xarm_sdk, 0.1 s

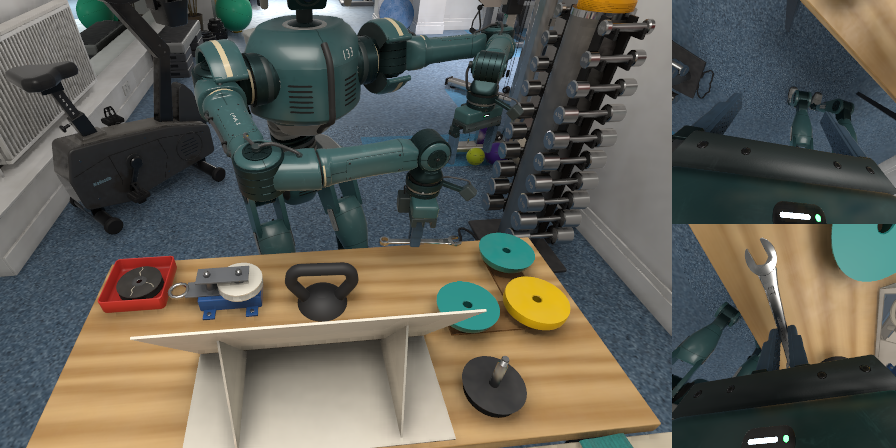R 458 35 95, 0 -1 -100, 86 -50 1, 12. L 325 299 163, 1 0 -100, 0 -100 0, 110. Base. Camera 935 -423 655, -68 38 -63, 49 87 0
right.set_servo_cartesian([458.5, 34.8, 95.5, 179.7, 0.2, 59.7])
right.set_gripper_position(96)
left.set_servo_cartesian([324.7, 298.6, 162.9, 180.0, -0.6, 0.0])
left.set_gripper_position(850)
base.move(0.0, 0.0, 0.0)

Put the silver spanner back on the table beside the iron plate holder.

right.set_servo_cartesian([459.5, 33.0, 49.5, 179.7, -0.3, 59.7])
right.set_gripper_position(0)
left.set_servo_cartesian([324.6, 298.3, 163.0, 180.0, -0.6, 0.0])
